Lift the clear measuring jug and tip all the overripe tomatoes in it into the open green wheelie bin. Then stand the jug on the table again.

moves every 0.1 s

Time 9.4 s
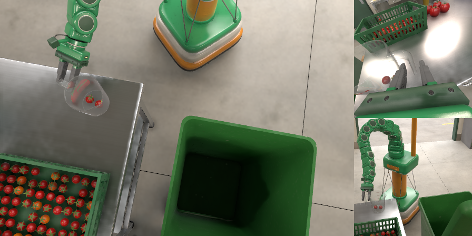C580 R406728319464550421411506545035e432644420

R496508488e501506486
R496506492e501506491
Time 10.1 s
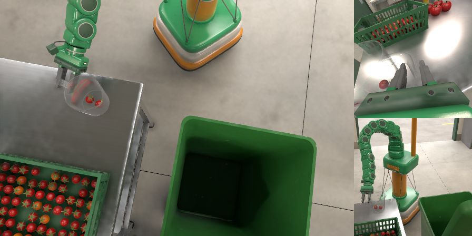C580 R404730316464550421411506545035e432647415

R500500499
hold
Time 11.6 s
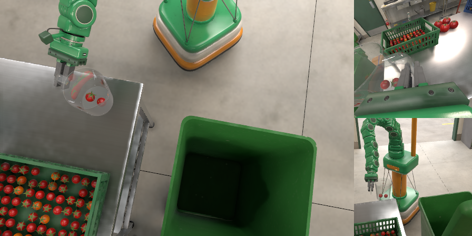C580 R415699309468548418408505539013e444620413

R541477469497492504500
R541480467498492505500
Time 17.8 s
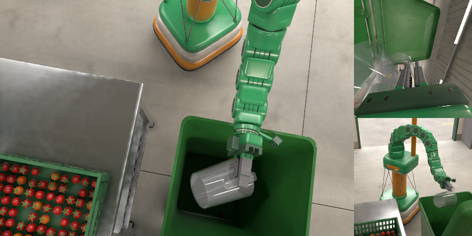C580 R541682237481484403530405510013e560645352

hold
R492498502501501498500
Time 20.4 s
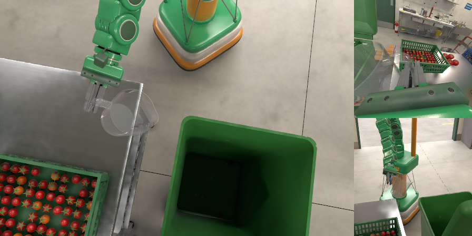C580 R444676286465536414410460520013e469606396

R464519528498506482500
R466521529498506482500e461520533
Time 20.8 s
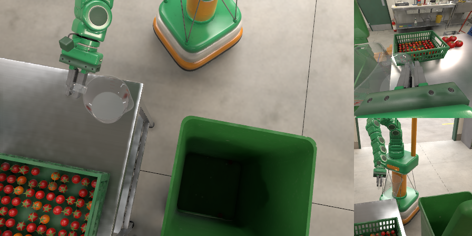C580 R427686299468544416405489530013e451615410

R464530528499508487500
R464531526500508491500
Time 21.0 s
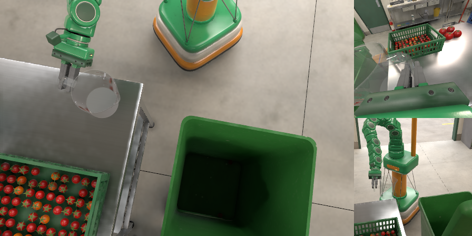C580 R420693305468546417406498535013e445621416

R464533524501507493500
R469537519501506495500e482526509
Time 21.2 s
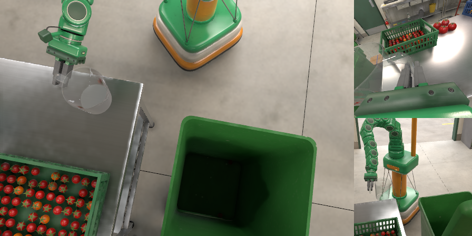C580 R412700311467548419408503540013e440628420

R475541515501505497500e485526501
R485542510501503498500e488526496
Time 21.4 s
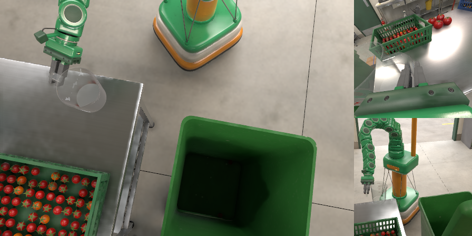C580 R406709314465549421410505543013e436634421

R493539505e491524493
R498534502500501499500e494521491
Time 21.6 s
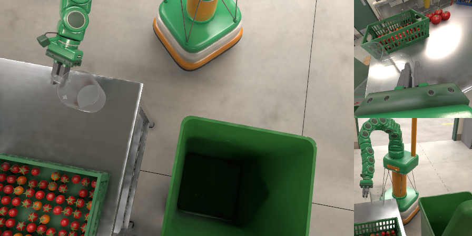C580 R404718315464550421410505544013e434639419

R500530501e495519491
R501522500e496513491
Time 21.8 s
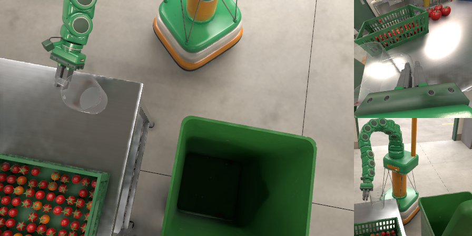C580 R404723315464550421411505545013e433643417

R500516500e497508492
R500511500e498506494
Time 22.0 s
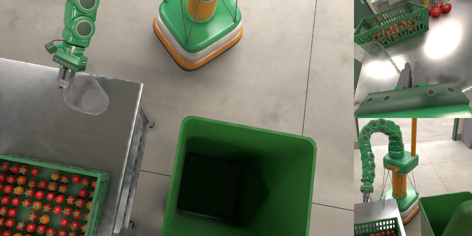C580 R404728315464550421411506545013e433645415

R501507500e499505498
R501504500e500503499
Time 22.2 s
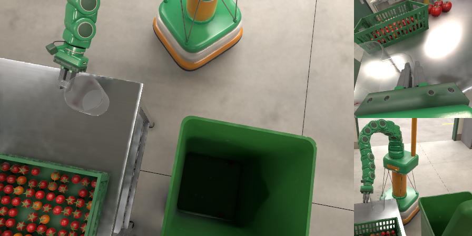C580 R404730316464550421411506545013e432647415

Re500500499
hold
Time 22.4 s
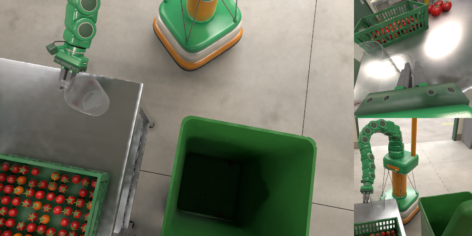C580 R404730316464550421411506545013e432647415

hold
R500499500500500500500
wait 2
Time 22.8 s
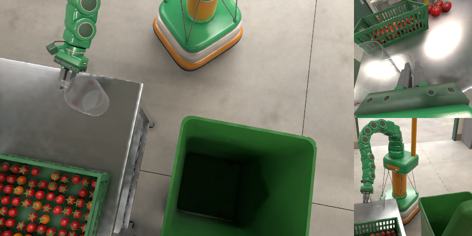C580 R404730316464550421411506545013e432646415

hold
R500500500500500500523
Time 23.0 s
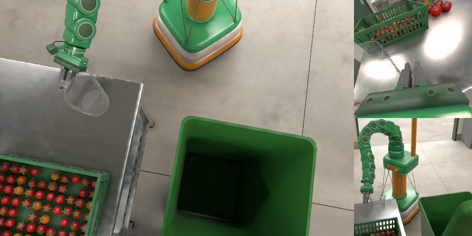C580 R404730316464550421411506545015e432646415

hold
hold
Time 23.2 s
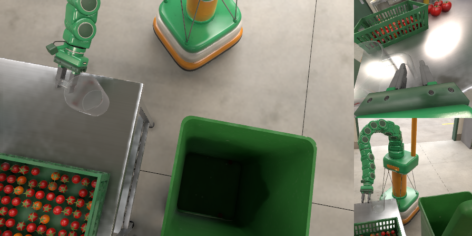C580 R404730316464550421411506545036e432647415

hold
hold
R502498503
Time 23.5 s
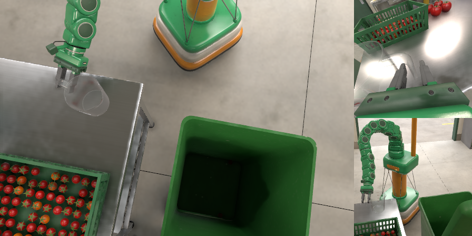C580 R404730316464550421411506545036e432647415

R504496507
R507492514501499500500
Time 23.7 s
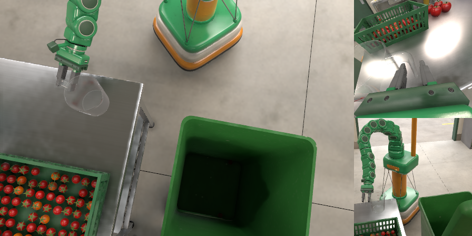C580 R405729318464550421411506545036e432646416

R509488520
R511485525
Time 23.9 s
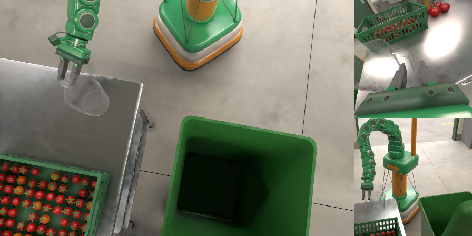C580 R408726322464550421411506544036e432642420

R513483526500500500519
R511476526e506476525
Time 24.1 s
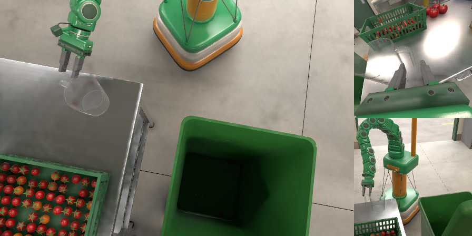C580 R409723327464550421411505545039e433639426

R511470523500500500540e509470523
R508466519500500499528e512468522
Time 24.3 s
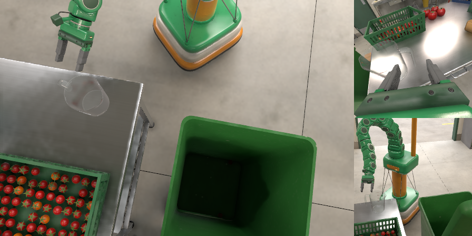C580 R412715333464550422411505545075e435632430

R507463514500499499526e514467519
R505468510e512472514
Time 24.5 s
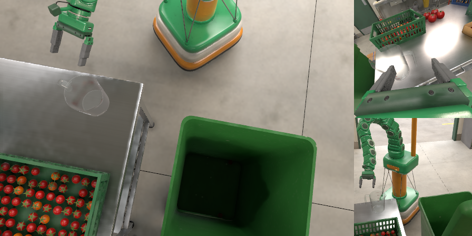C580 R414708336464551421411506544094e438625434

R502476507
R501486503
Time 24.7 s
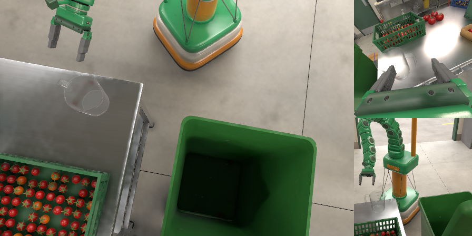C580 R414703337464550421411506544094e440621437

hold
hold
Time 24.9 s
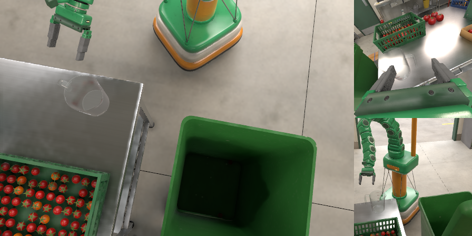C580 R414703337465550421410506544094e440620437

hold
hold
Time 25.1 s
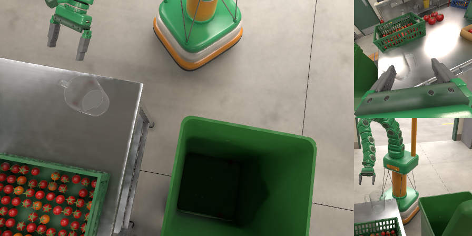C580 R414703337465550421410506544094e440620437

hold
hold
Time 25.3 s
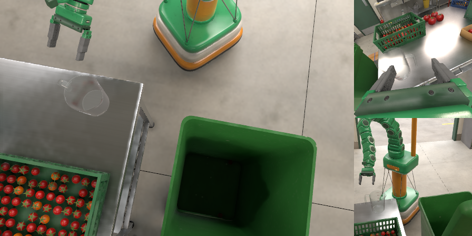C580 R414703337465550421410506544094e440620437

hold
hold
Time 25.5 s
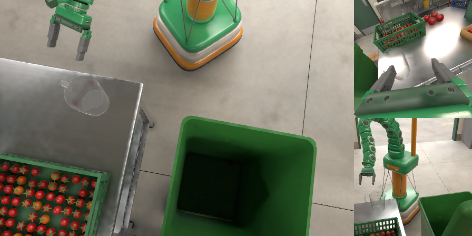C580 R414703337465550421410506544094e440620437

done
